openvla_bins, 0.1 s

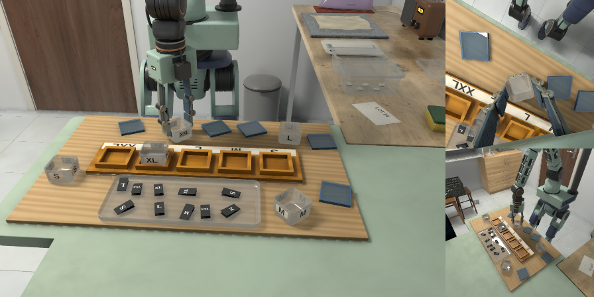R -111 -64 885, 0 83 56, 77 -36 53, 52. Base. Camera 492, 0 -83 -56

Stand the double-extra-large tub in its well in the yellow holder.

128 125 126 128 128 128 87 128 128 128
